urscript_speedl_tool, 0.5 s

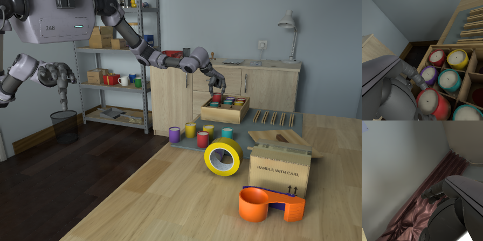R -321 200 781, 42 53 -74, 36 -84 -40, 96, tips 15 -12 123, 26 105 124, 5 106 125, -16 106 122, -40 102 103. L 179 391 1465, -1 100 -1, -86 -1 -51, 25, tips 14 -19 124, 23 -73 125, 5 -45 63, -12 -43 56, -28 -41 50. Base. Camera 496, -1 35 94, 100 2 0

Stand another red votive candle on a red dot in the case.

speedl(in_tool([0.000, 0.000, 0.000, 0.00, 0.00, 0.00]), a=5) # right
rq_move(0) # right
set_thumb([0.000, 0.000, 0.000]) # right
set_index([0.000, 0.000, 0.000]) # right
set_middle([0.000, 0.000, 0.000]) # right
set_ring([0.000, 0.000, 0.000]) # right
set_little([0.000, 0.000, 0.000]) # right
speedl(in_tool([-0.001, 0.000, 0.052, 0.00, 0.00, 0.00]), a=5) # left
rq_move(229) # left
set_thumb([0.000, 0.000, 0.000]) # left
set_index([0.000, 0.000, 0.000]) # left
set_middle([0.000, 0.000, 0.000]) # left
set_ring([0.000, 0.000, 0.000]) # left
set_little([0.000, 0.000, 0.000]) # left
set_base([0.000, 0.000, 0.000])
